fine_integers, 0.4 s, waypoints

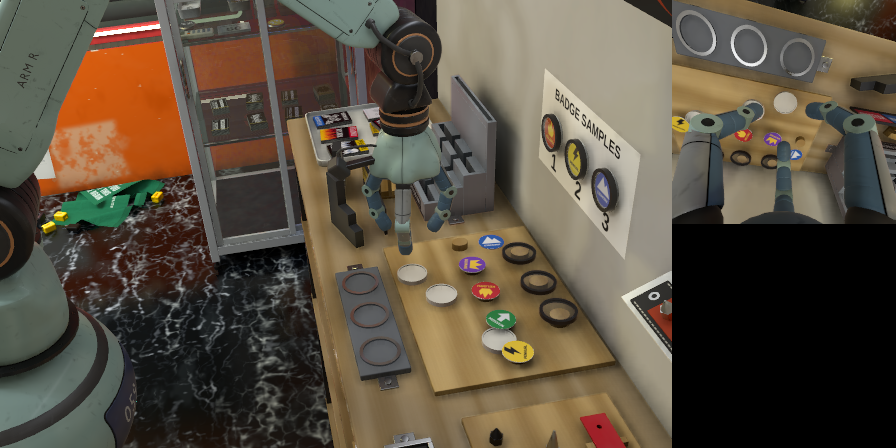R 464 64 92, -1 0 -100, 29 96 0, 57, tips 0 -36 147, 32 18 147, -32 18 147. Base. Camera 315 -736 629, 6 84 -54, 99 -12 -9
46395,6367,9166,-4605,-31011,37,5651,0,-3582,14697,3166,1810,14673,-3169,1807,14674,0,0,0

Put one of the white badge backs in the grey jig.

46701,6513,5637,-4956,-30943,65,4856,0,-3164,14671,2766,1610,14673,-2769,1608,14674,-14,22,0
